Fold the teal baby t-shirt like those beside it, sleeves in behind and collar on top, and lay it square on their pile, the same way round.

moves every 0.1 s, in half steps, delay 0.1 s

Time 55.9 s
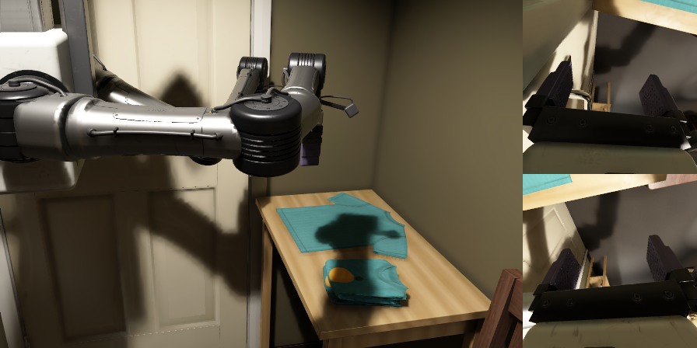C522 R523585489500600500522500402094e502549410 L494602594500600500522500402094e469587523

hold
R500496500 L500496500
R500486500e500486500 L500486500e500486500
R500472500e500472500 L500472500e500472500
R500460500e500460500 L502460501e500460500
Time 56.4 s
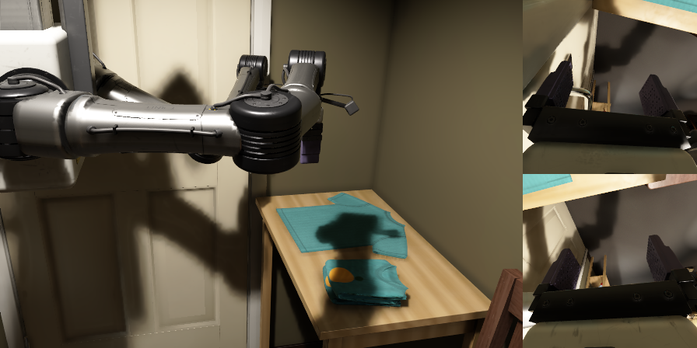C522 R523583489500600500522500402094e502548410 L494599594500600500522500402094e469586523

R500452500e500454500 L500452500e502454501
R500448500e500452500 L500448500e502452501
R500454500e500456500 L500454500e500456500
R500456500e500456500 L500456500e500456500
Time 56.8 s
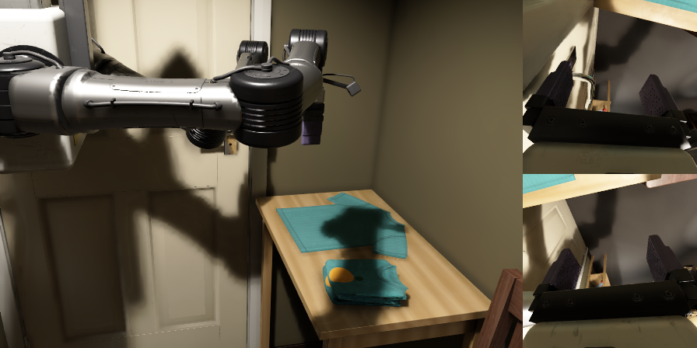C522 R523573489500600500522500402094e502538410 L494589594500600500522500402094e469577523

R500458500e500458500 L500456500e500458500
R500458500e500460500 L500458500e500460500
R500460500e500460500 L500460500e500460500
R500462500e500460500 L500462500e500460500
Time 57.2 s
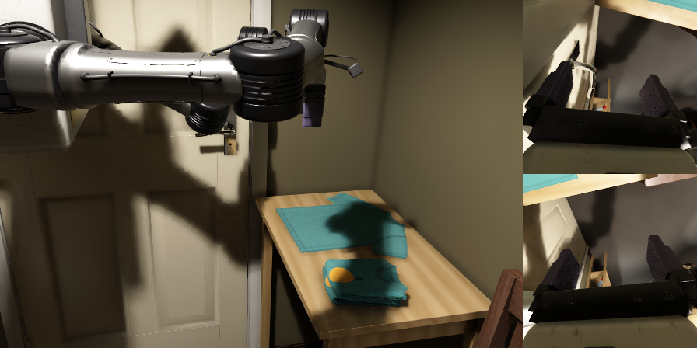C522 R523564489500600500522500402094e502529410 L494580594500600500522500402094e469567523

R500462500e500460500 L500462500e500460500
R500460500e500460500 L500460500e500460500
R500460500e500460500 L500460500e500460500
R500464500e500462500 L500464500e498462499
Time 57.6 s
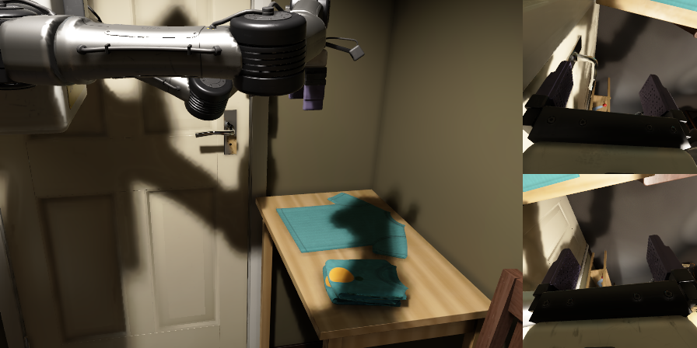C522 R523555489500600500522500402094e502520410 L494571594500600500522500402094e469559523

R500474500e500468500 L500474500e496466498
R500488500 L500488500
hold
hold
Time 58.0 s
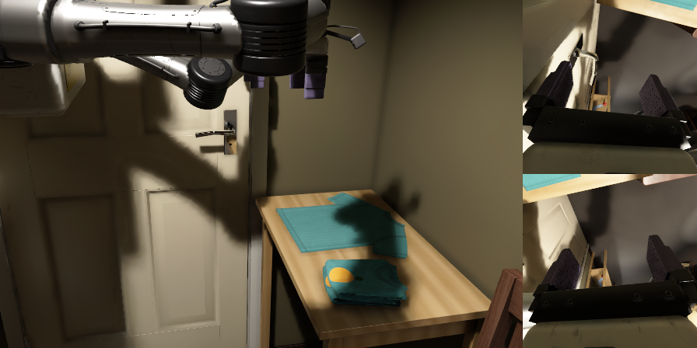C522 R523551489500600500522500402094e502514410 L494567594500600500522500402094e468552523

hold
hold
L506510497502494496500
L515522494506486494497e488524493
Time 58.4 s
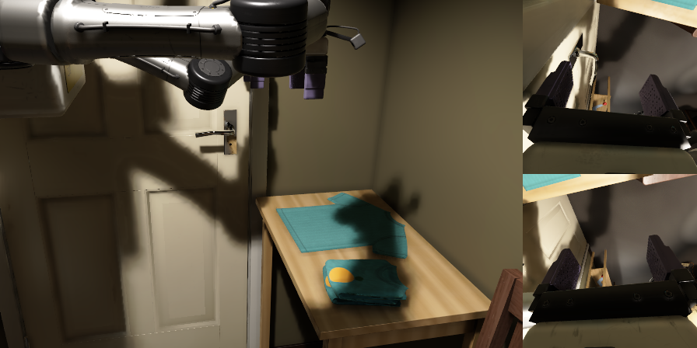C522 R523551489500600500522500402094e502514410 L495567594500600500522500403094e469552523

L517530489506482494500e482534495
R500500500 L518530492503482495493e484532496
L522532489502480496500e484528496
L521534487502478496500e483530498
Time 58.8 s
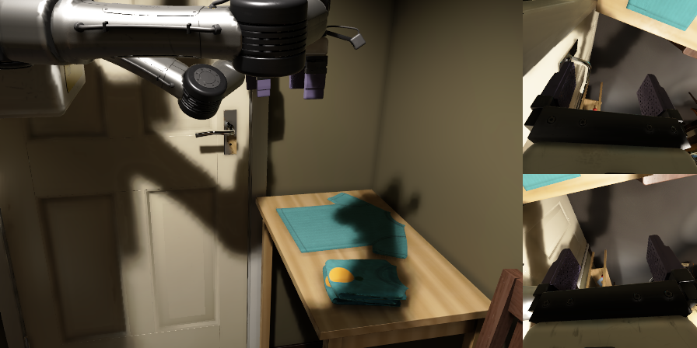C522 R523551489500600500522500402094e502514410 L499573592504600504535502406087e466558522

L512522491e484530505
L504508497501496498500e487528516
L502500501500498500497e488524518
L508514493499492497500e490516506
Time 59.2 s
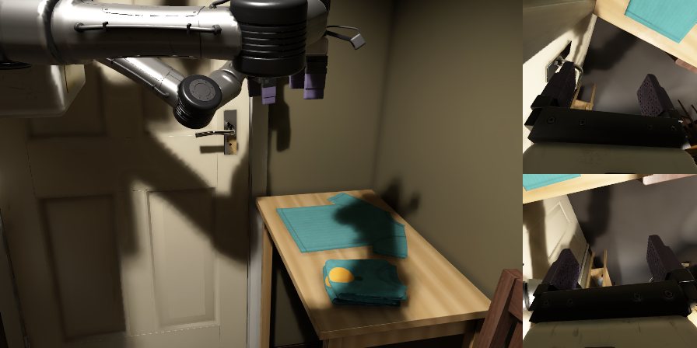C522 R523551489500600500522500402094e502514410 L501577590505600505543503410084e462564523

L517530486499482497500e491510488
L517526486499484497500e490512492
L507510495e488520509
L499502502500498500496e487524520
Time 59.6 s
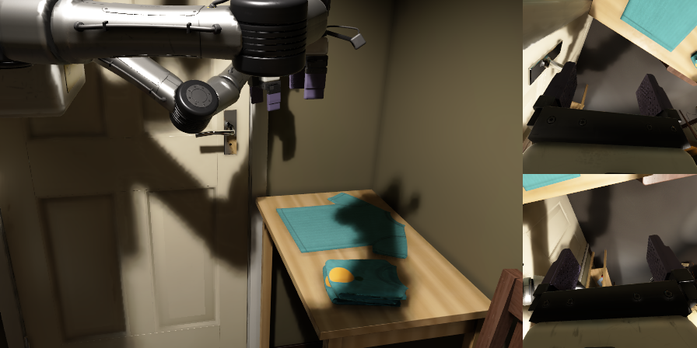C522 R523550489500600500522500402094e502514410 L504581588506600505551502414084e460567523

L506512494500492500500e488518509
L519530483499482497500
L520530481499482497500e493508487
Le490516506
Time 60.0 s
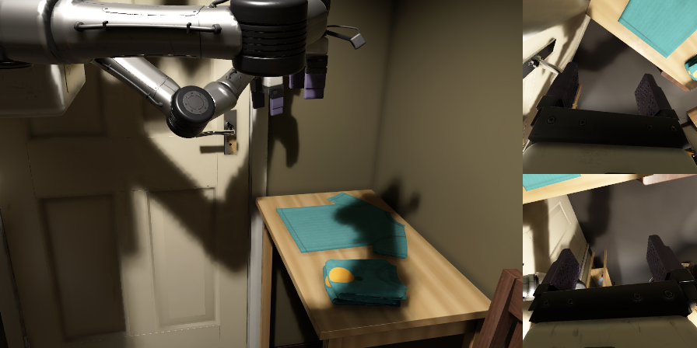C522 R523550489500600500522500402094e502514410 L506585586506600506559501419080e458571524

Le486522522
L505508496500494500497e487518516
L515530481498482499500
L524544470496472498500e493506480
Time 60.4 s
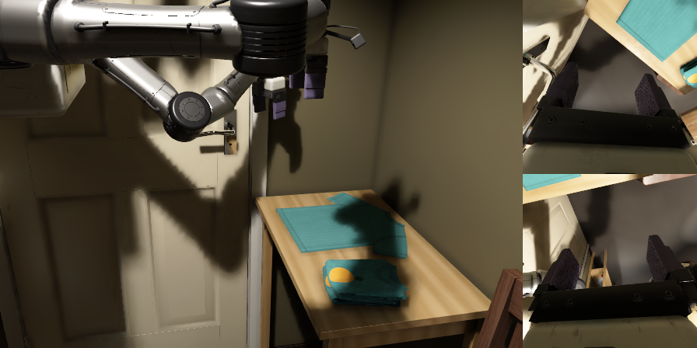C522 R523550489500600500522500402094e502514410 L507588585506600506563501423080e455574526

L526546464496470498500e486514488
L526548464498470499492e480522498
L526548462498468499500e479522500
L525548459496468498497e481520501
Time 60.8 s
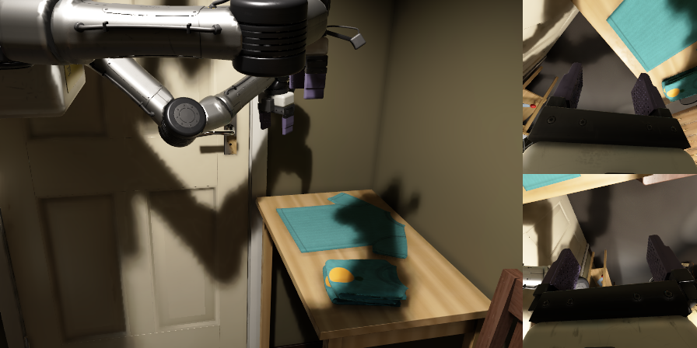C522 R523550489500600500522500402094e502514410 L513598577505600506579499439070e453577524

L524548456496468498500e483518502
L522546455497468501497e485516503
L523544453497468501500e486514504
L523544451496468500496e486512504
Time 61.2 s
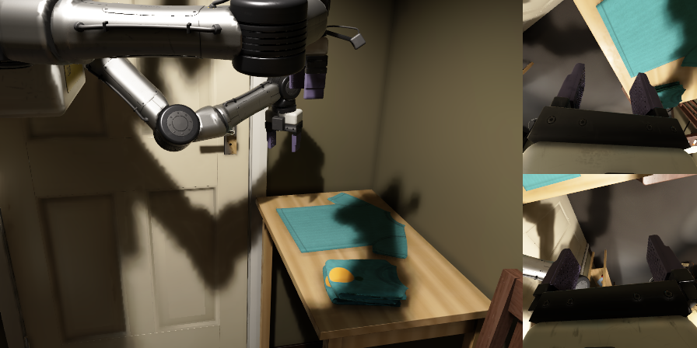C522 R523550489500600500522500402094e502514410 L518608568504600505592498460064e449581524

L521544450496468500500e489512503
L521542450496470500497e491510504
L519540449497472501500e493508505
L516538450497472501496e494504506
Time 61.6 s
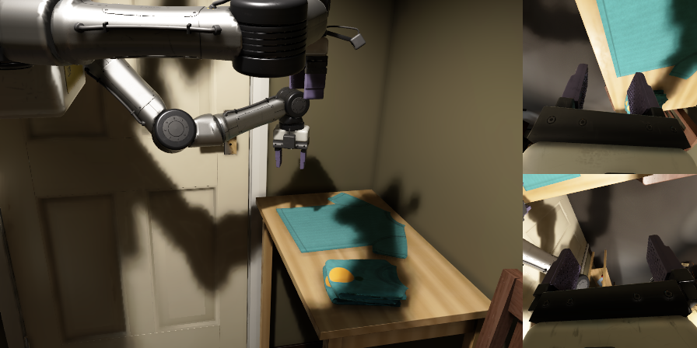C522 R523550489500600500522500402094e502514410 L523618557503600503598498482057e447583525

L516538450497472501500e496502507
L516534450497474501497e499500506
L515532451497476501500e504498502
L513530455497478501496e504496500
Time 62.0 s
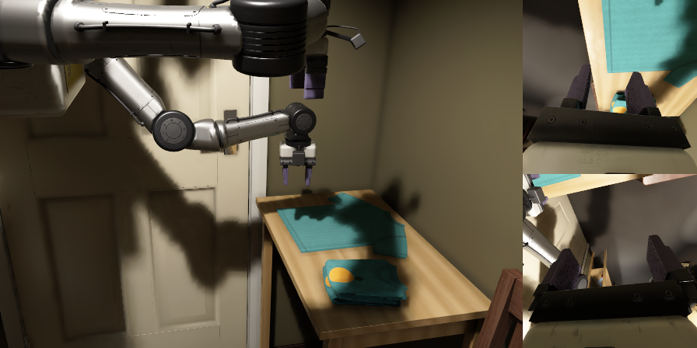C522 R523550489500600500522500402094e502514410 L526626546501600502600499502050e446584526

L512526457497480501500e504496500
L511524460498480499497e505496503
L509522464498482499500e505496503
L506516473497488501500e505494503
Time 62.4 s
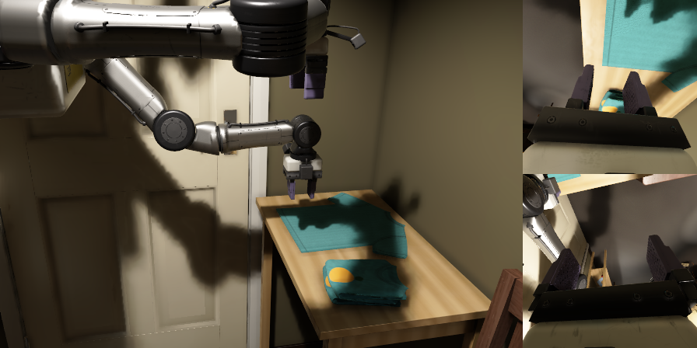C522 R523550489500600500522500402094e502514410 L529632537500600501598500518043e448583527

L503506486e504496502
L502500496500498500500e502500501
hold
hold
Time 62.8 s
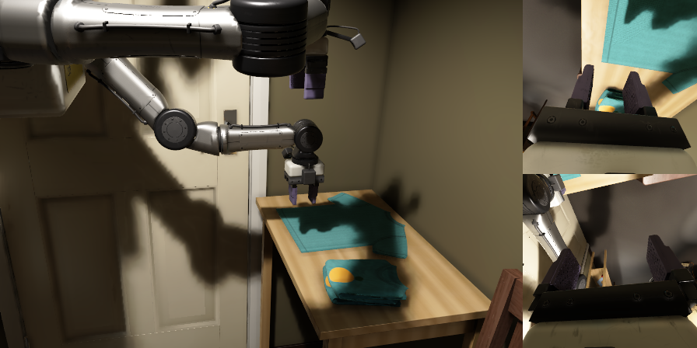C522 R523551489500600500522500402094e502514410 L530633534500600500598500522043e448582527

L500500500
L496504500503502499500
L488510498504504500500
L476516494509506500500e476522503
L467520489512508500500e463532505
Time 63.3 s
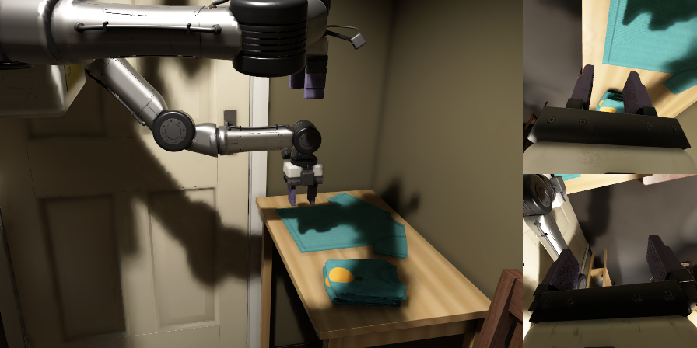C522 R523550489500600500522500402094e502514410 L528634534500600502598500521043e447583527

L453528481514510499500e452540501
L442532468516514500500e441544499
L430536452515520501500e430548498
L417538436513524501500e421548498
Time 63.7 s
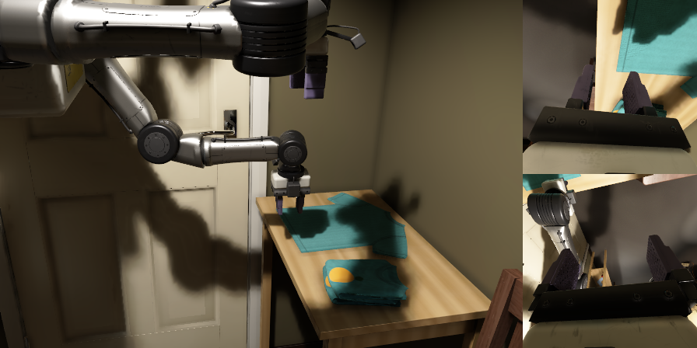C522 R523550489500600500522500402094e502514410 L519639529501599512599497513043e437591527

L400540420511528501500e410548498
L383538401506530501500e401544498
L368534391504532502500e396540498
L355528381498534504500e395532497
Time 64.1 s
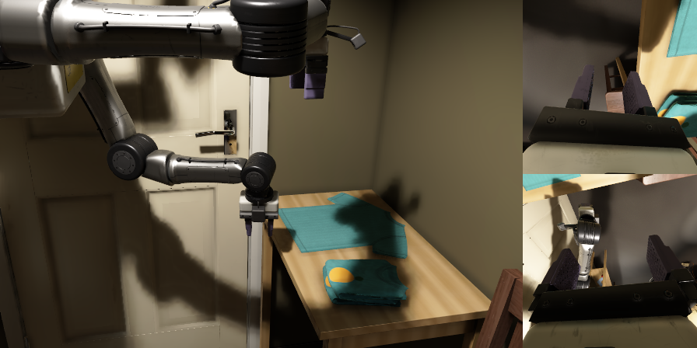C522 R523550489500600500522500402094e502514410 L498648512504598520600497492043e418602526

L342520376493534505500e393526496
L337510381489534508500e397518496
L339498391486532508500e403512497
L345488401486528508500e411506496
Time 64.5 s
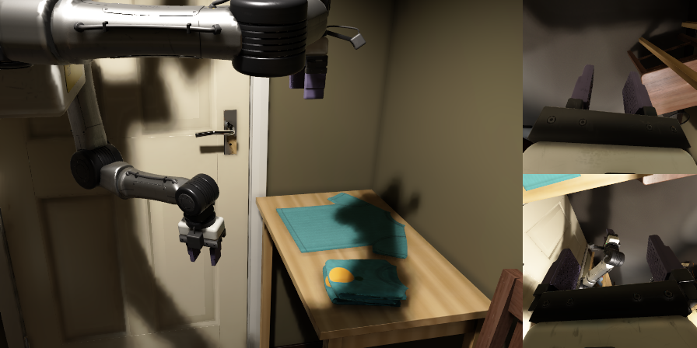C522 R523550489500600500522500402094e502514410 L465652486506599515594499467043e395607525

L361482417486524508500e424500497
L384480434486518508500e436498499
L410480453489514508500e452496501
L438486468493510505500e468498501
